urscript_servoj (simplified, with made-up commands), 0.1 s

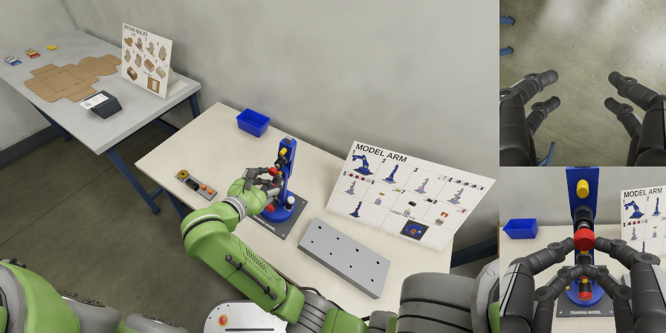R joints -59 -11 35 107 52 138 -90, 438 -53 318, 75 -55 -37, -59 -81 0, 18, tips 19 -15 145, 18 20 145, -18 5 145, -18 -4 145. L joints 75 -16 88 42 117 152 41, 186 604 204, 0 -1 -100, -100 0 0, 58, tips 18 37 146, 18 -37 147, -18 -37 147, -18 37 147. Torso joints 660. Base. Head 0 52. Camera 107 3 799, 61 -1 -79, -1 -100 0
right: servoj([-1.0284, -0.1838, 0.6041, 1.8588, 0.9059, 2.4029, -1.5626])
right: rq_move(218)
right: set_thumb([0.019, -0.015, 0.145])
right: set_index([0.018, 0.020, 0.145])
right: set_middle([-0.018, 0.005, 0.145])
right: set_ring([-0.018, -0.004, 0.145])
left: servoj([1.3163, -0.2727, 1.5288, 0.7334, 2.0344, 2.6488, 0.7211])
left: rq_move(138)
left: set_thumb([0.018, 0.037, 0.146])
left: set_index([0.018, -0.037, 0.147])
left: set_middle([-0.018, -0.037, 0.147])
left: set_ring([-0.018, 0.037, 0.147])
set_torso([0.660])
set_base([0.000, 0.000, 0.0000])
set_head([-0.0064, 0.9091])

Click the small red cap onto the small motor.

right: servoj([-1.0113, -0.1789, 0.5979, 1.8606, 0.9319, 2.3793, -1.5477])
right: rq_move(248)
right: set_thumb([0.019, 0.005, 0.135])
right: set_index([0.017, -0.012, 0.130])
right: set_middle([-0.018, -0.023, 0.126])
right: set_ring([-0.018, 0.024, 0.127])
left: servoj([1.3168, -0.2703, 1.5273, 0.7312, 2.0346, 2.6488, 0.7207])
left: rq_move(137)
set_base([0.000, 0.000, 0.0001])
